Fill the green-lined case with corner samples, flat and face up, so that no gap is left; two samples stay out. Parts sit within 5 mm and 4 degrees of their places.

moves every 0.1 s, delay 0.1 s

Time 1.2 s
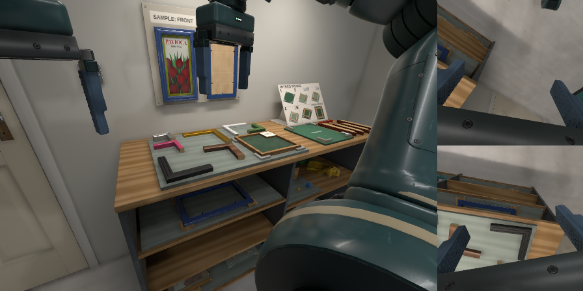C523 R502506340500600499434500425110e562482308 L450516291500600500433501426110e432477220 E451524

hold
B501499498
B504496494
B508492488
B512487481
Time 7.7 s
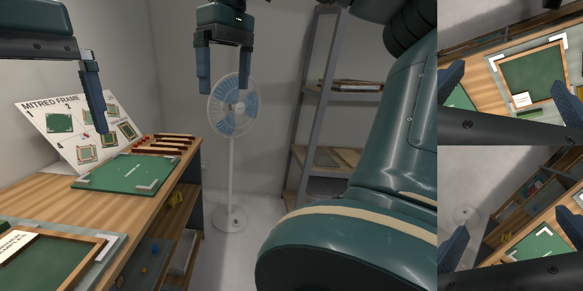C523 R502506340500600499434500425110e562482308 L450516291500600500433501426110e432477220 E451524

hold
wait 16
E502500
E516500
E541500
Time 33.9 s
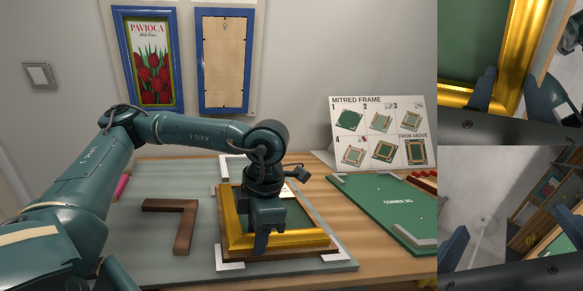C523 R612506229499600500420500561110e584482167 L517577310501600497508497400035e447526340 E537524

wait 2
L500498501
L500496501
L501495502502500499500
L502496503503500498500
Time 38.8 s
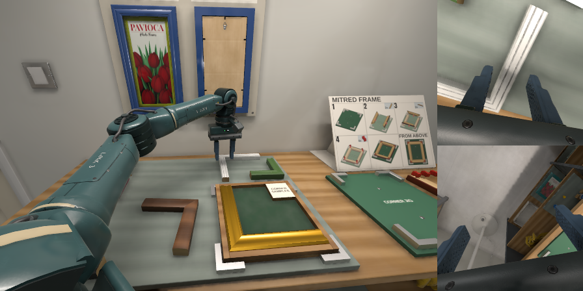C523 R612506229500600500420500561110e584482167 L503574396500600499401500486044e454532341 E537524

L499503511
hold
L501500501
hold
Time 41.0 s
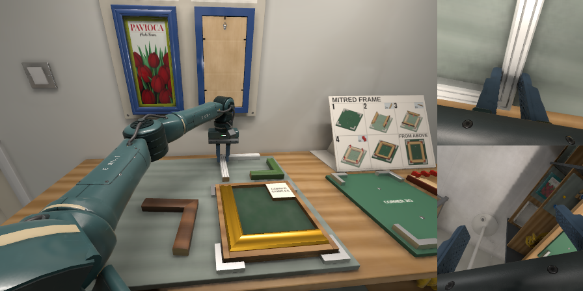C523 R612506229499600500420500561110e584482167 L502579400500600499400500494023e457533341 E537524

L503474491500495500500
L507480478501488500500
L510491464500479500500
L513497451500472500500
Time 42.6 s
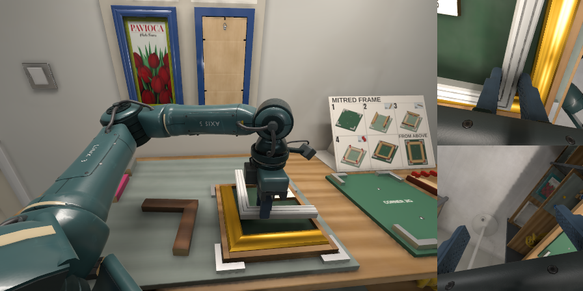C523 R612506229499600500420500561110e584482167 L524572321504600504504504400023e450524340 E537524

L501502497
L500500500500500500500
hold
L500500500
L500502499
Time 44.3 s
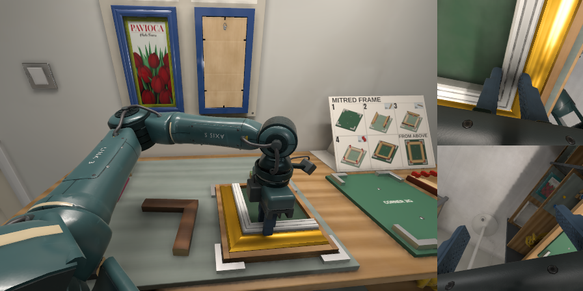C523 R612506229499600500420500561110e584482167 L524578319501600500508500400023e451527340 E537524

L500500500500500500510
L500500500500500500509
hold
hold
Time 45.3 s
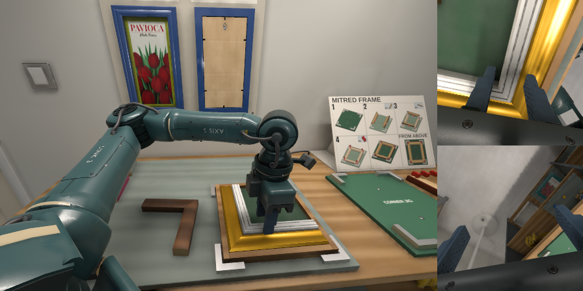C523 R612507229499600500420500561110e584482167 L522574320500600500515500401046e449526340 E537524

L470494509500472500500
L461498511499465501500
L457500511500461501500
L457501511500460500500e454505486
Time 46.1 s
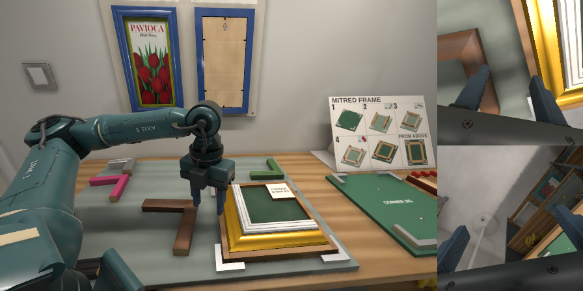C523 R612507229499600500420499561110e584482166 L487573330500600499596499470052e413532329 E537524

L475504507500476500500
L485505504499485500500
L493504502499493501500
hold
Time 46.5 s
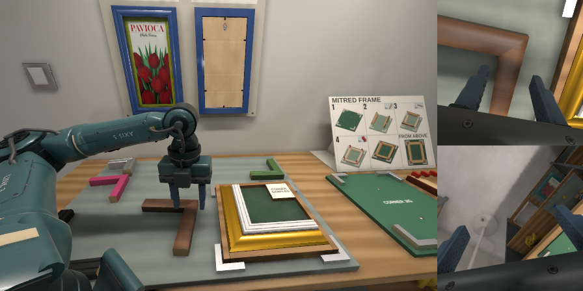C523 R612507229499600500420500561110e584482166 L480575332501600499600499496052e406536324 E537524

hold
hold
L500504500501500500500
L500508499
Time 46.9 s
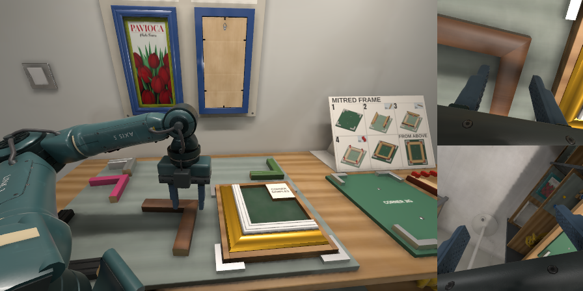C523 R612507229499600500420500561110e584482166 L479576332500600499600500496052e406536324 E537524

L500510499501501500500
L500511500501501500489
L500508500
L500505500
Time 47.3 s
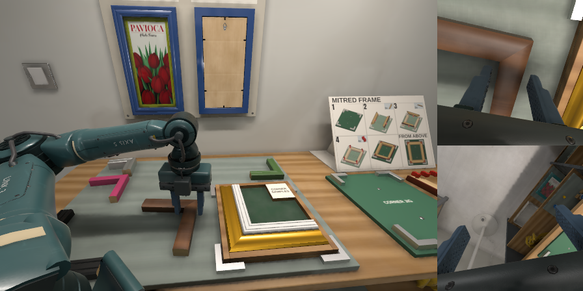C523 R612507229499600500420500561110e584482166 L480580332500600500600500495041e406537324 E537524

hold
L500501500
L500500500500500500479
hold
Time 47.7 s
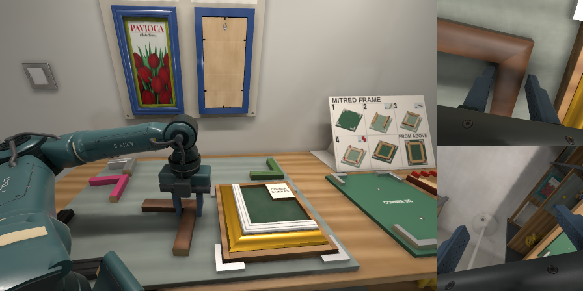C523 R612507229499600500420500561110e584482166 L480580332500600500600500495032e405538324 E537524

hold
hold
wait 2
L500493500
L500485500
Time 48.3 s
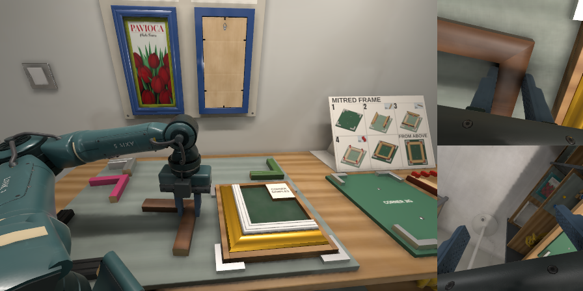C523 R612507229499600500420500561110e584482166 L479580332500600500600500495031e406537324 E537524

L501477500500502500500
L503473500500506500500
L507480501499514500500
L511491501499523500500
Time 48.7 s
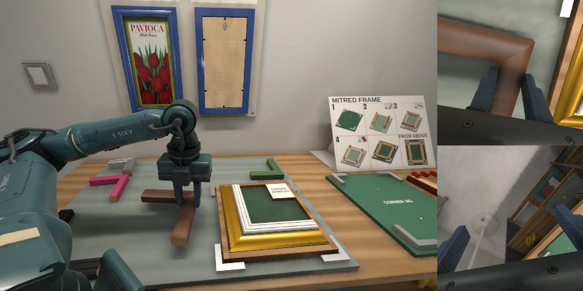C523 R612507229499600500420500561110e584482167 L480570332500600500599500488031e408534326 E537524

L515498501500532500500e514491508
L518500501500537500500e516490509
L519499502500538500500e518493510
L518500502500539500500e517494509
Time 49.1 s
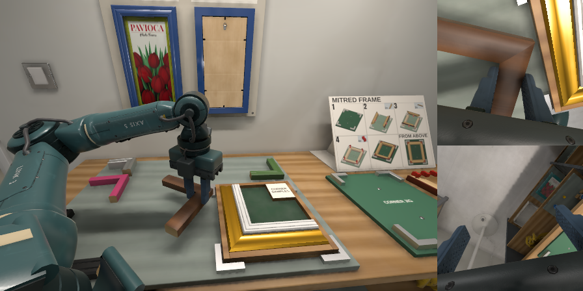C523 R612506229499600500420500561110e584482167 L487569332500600500582500442031e415531330 E537524

L518500501500540500500
L518500501500539500500
L518500502500539500500
L518500502500540500500
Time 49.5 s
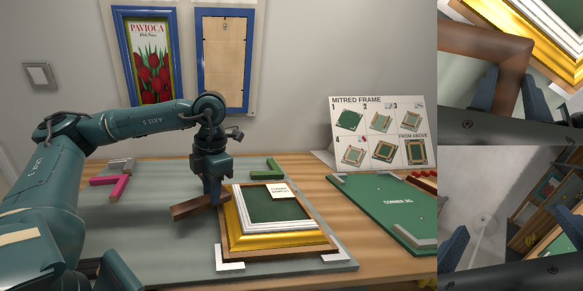C523 R612506229499600500420500561110e584482167 L496569333499600500534500406031e423529334 E537524

L519499501500539499500
L519500501501539499500e517497506
L518500502501540499500e516496505
L518499502501540500500e517497505
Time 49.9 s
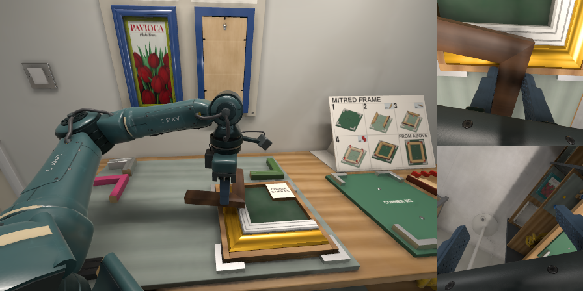C523 R612506229500600500420500561110e584482167 L504569333500600501474501403031e431528337 E537524

L519499502501539500500e518498505
L519500502501539500500
L518500501501540500500
L518500501501539500500
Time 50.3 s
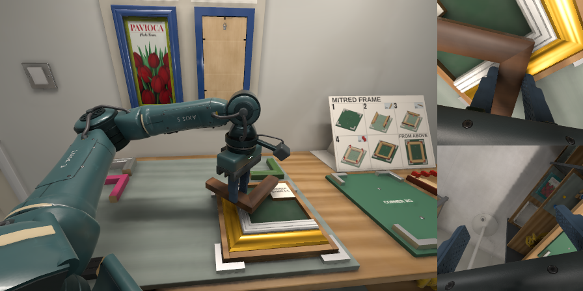C523 R612506229499600500420500561110e584482167 L512569334501600502424502435031e439528339 E537524

L517502502501536500500
L515505502501533500500
L511506501501524499500
L507506500501515499500
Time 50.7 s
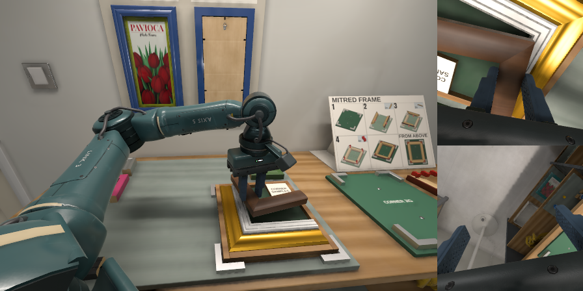C523 R612506229499600500420500561110e584482167 L519570335502600502402502482031e445530340 E537524

L503503500
L501501500500502500500
hold
hold
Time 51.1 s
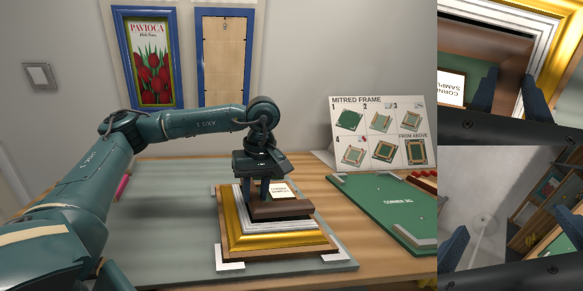C523 R612506229499600500420500561110e584482167 L521572335503600503400503492031e445530340 E537524

L499501500e498496499
L499503500500500499500
L500506499
L499509499
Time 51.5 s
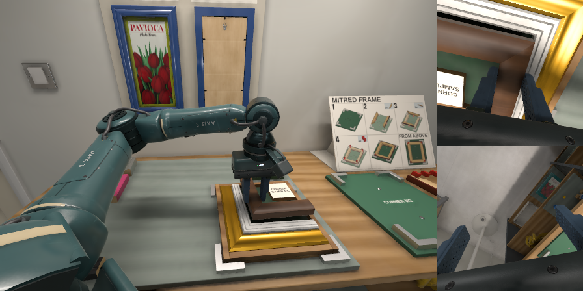C523 R612506229499600500420500561110e584482167 L520573335503600503400504492031e444530340 E537524

L498506498
L498503498
L499503498499500501500
L500505499498500502500
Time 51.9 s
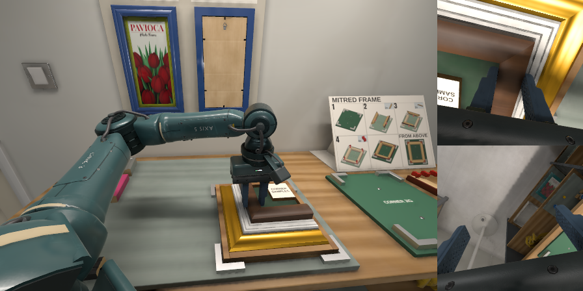C523 R612506229499600500420500561110e584482167 L520575334503600503400504492031e444531340 E537524

L500506500497500502500
L501505501
hold
L500500501500500500500
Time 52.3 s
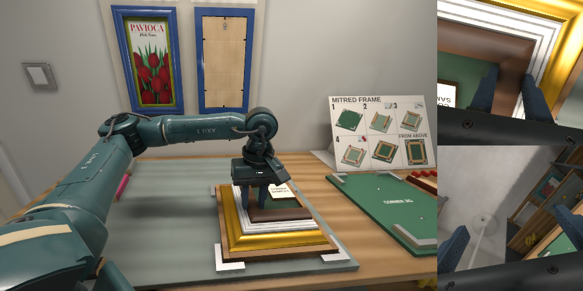C523 R612506229499600500420500561110e584482167 L520577334501600500400501492031e445532341 E537524

hold
L500500500
L500501500500500500510
L500501500500500500509
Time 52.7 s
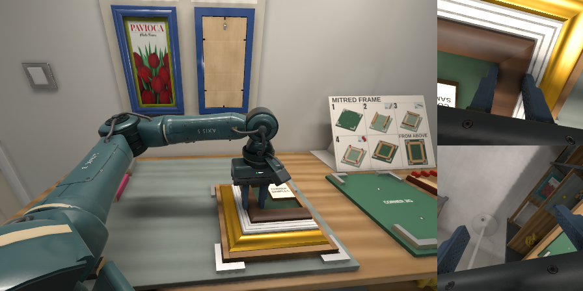C523 R612506229499600500420500561110e584482167 L520577334501600500400501492031e445532341 E537524

hold
hold
hold
hold
L498494500
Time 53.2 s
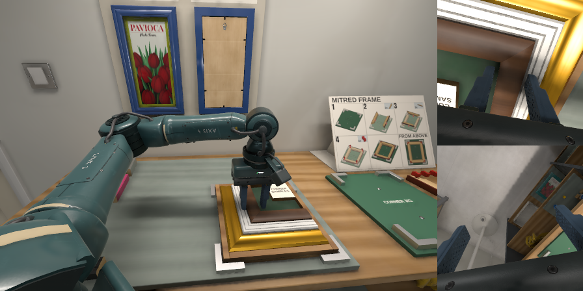C523 R612506229499600500420500561110e584482167 L520577334501600500400501492040e445532341 E537524

L494488501
L483487505
L470492509
L457496514500499500500
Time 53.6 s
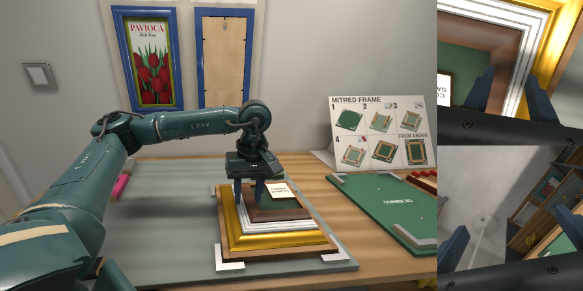C523 R612506229499600500420499561110e584482167 L512573337501600500400501492040e438531339 E537524

L447499516500498501500
L443500517500498501500
L443500517
L442500518500499501500
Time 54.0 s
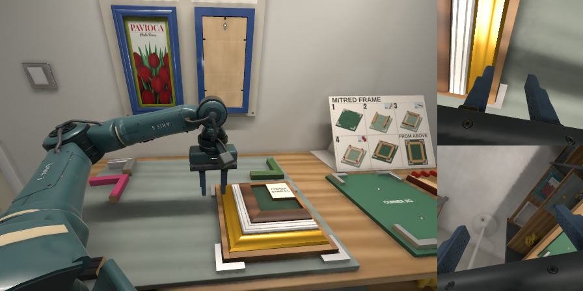C523 R612506229499600500420499561110e584482167 L488573344500600500401500490040e416536331 E537524

L442500518500498501500
L442500517
L442500517500499500500
L442500518500498500500
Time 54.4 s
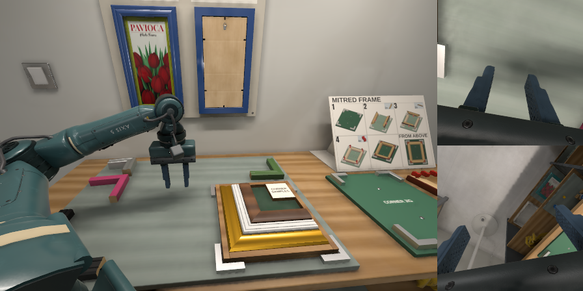C523 R612506229499600500420499561110e584482167 L462573352501600500401500488040e399541318 E537524

L443500518
L443500518500499501500
Re500500500 L443500517500498500500e486509480
L446501516e490509484
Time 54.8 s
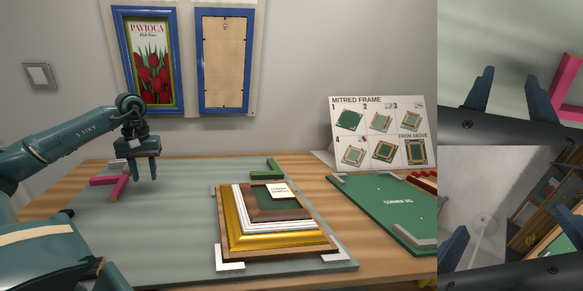C523 R612506229499600500420499561110e584482167 L436573360501600499401501485040e390545307 E537524

L452502515500499501500
L466503511500499501500
L480503507
L491502504
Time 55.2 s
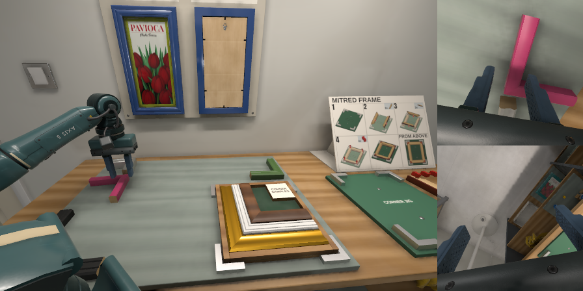C523 R612507229499600500420500561110e584482166 L421574365501600499401501484040e388546303 E537524

hold
hold
hold
hold
L500504500
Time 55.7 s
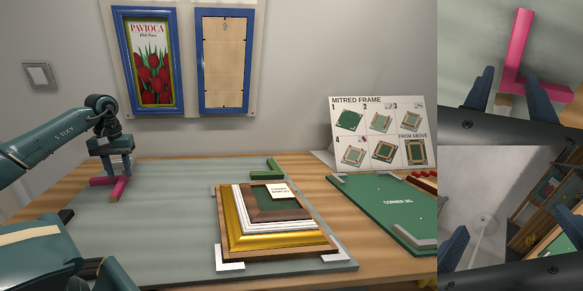C523 R612507229499600500420500561110e584482166 L420574365500600499401500484040e388546303 E537524

L500508501
L499510501
L500511501501500500489
L500509500
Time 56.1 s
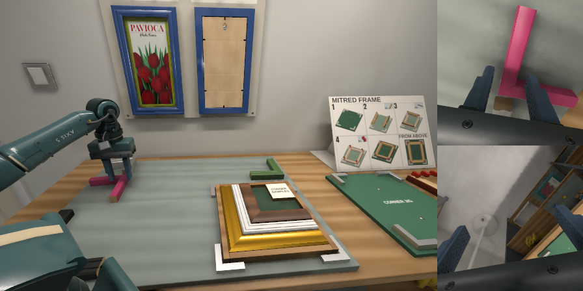C523 R612506229499600500420500561110e584482166 L420578365500600500401500484035e387547302 E537524

L500505500
L500502500
hold
L500500500500499500480
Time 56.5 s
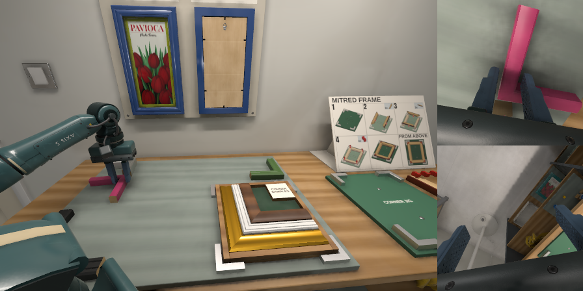C523 R612507229499600500420500561110e584482166 L420580366500600500401500484029e387547301 E537524

hold
L500500500500500500500
hold
hold
hold
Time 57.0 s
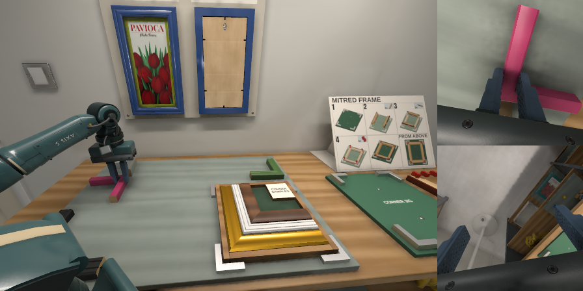C523 R612507229499600500420500561110e584482167 L420580366500600500401500483019e387547301 E537524

L500493500
L501485500
L503477499500498500500
L507473498500494500500
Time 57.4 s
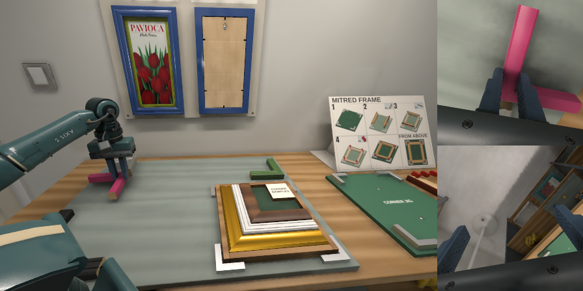C523 R612506229499600500420500561110e584482166 L420574365500600500402500482019e388546303 E537524

L517481496500485500500
L529491494499476500500
L539497492499469500500
L546499490500463500500
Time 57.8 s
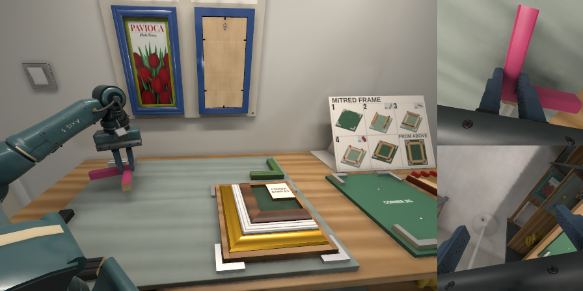C523 R612506229500600500420500561110e584482166 L432568363500600500413500450019e391544308 E537524

L549500489500460500500
L548500488500460500500
L548500489500459500500
L549500489500459500500
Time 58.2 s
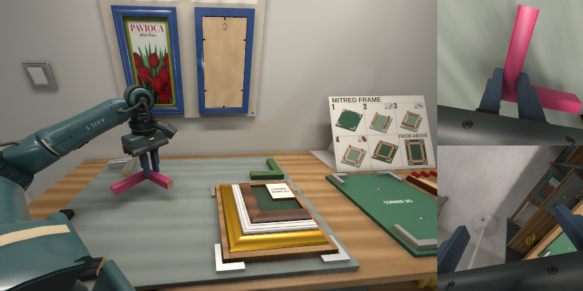C523 R612506229500600500420500561110e584482167 L454568358500600500457500410019e397541316 E537524

L549500489500459499500
L548500489501459499500e525490521
L548500489500460499500e527488521
L548499489500460499500e530488521
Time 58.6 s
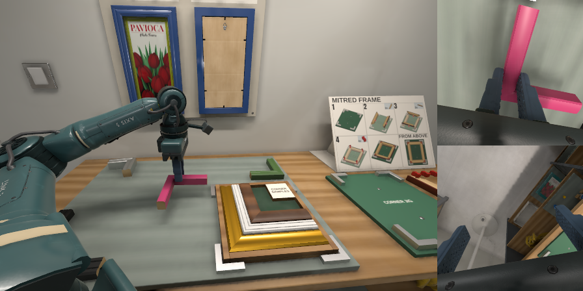C523 R612506229500600500420500561110e584482167 L476568353501600500517500401019e409537326 E537524

L548500490500459500500e534489521
L548500490500459500500e537489520
L548500489501460499500e537489517
L548500489501460499500
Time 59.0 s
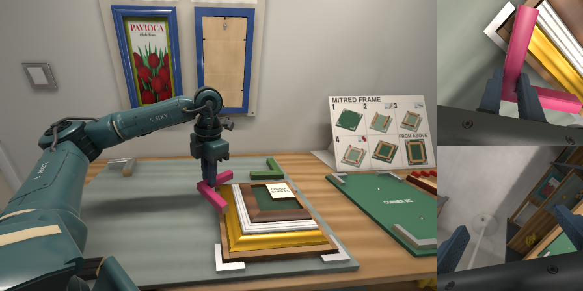C523 R612507229500600500420500561110e584482166 L497568348501600501571500429019e425532335 E537524

L548499489500459499500
L548500490500460499500
L545502490500463499500
L540503491500466499500
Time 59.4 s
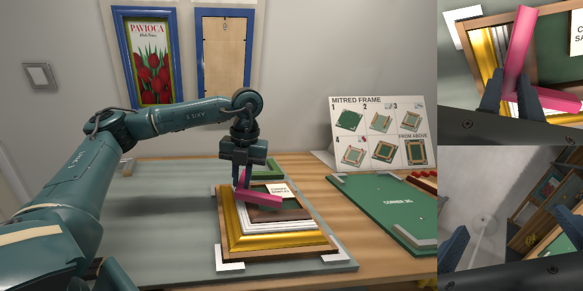C523 R612507229500600500420500561110e584482166 L518569343501600501598499481019e444528340 E537524

L529504494501475499500
L518505496501485499500
L507504498500493499500
L502501500
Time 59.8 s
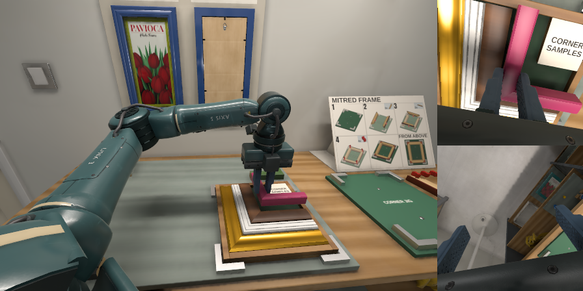C523 R612507229500600500420500561110e584482166 L527571341501600502600499508019e452528340 E537524

hold
hold
L499502499e498497499
L499505499500499500500
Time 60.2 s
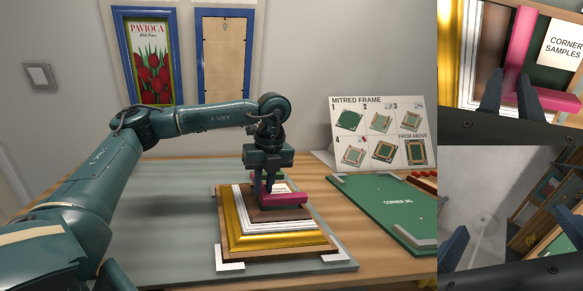C523 R612506229499600500420500561110e584482167 L527571340502600501600498508019e452527340 E537524

L499507499
L499508499
L499506498
L498504497
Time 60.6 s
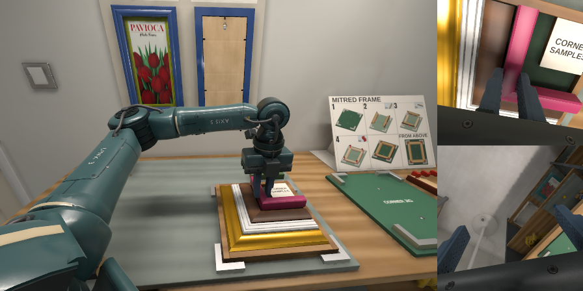C523 R612506229499600500420500561110e584482167 L527574340502600501600498509019e451528340 E537524

L498504498
L499506500499500500500
L500506501498500501500
L501505501
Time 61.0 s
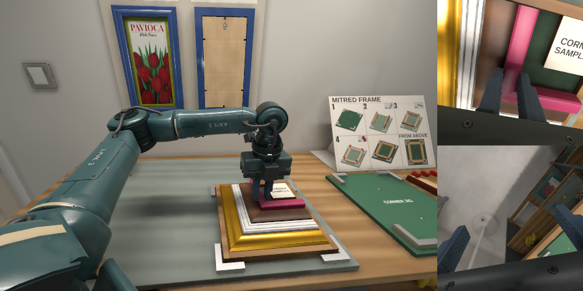C523 R612506229499600500420500561110e584482167 L526576340501600500600499509019e451529341 E537524

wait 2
L500500500
hold
L500500500500500500510
L500500500500500500509
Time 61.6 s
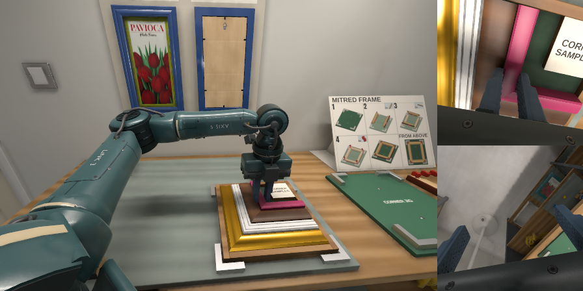C523 R612506229499600500420500561110e584482167 L526577340501600500600499509020e451529341 E537524

hold
hold
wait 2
L498494501500502500500
L494489503500505500520
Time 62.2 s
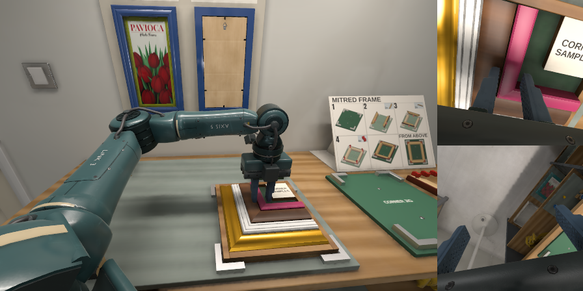C523 R612506229499600500420500561110e584482167 L526576340500600500600500508028e451529341 E537524

L483489508500513500500
L472493513500522500500
L460497518500530500500
L453499521500536500500
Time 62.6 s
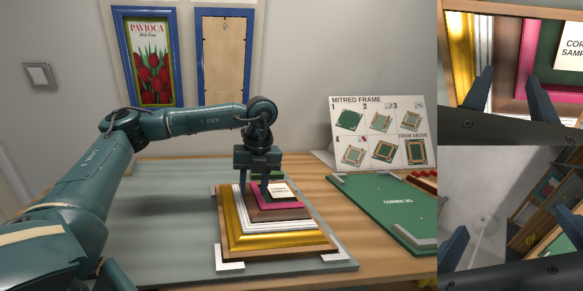C523 R612506229499600500420500561110e584482167 L517572344501600500598499483048e440530339 E537524

L449500523500539501500
L449500523500541501500
L450500523500540500500
L449500523500540500500
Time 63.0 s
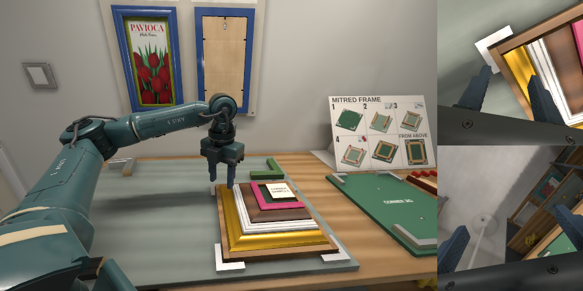C523 R612506229499600500420499561110e584482167 L495572355501600500572500430048e421535334 E537524

L449500523500540501500
L449500523500541501500
L449500523500541500500
L450500524500540500500
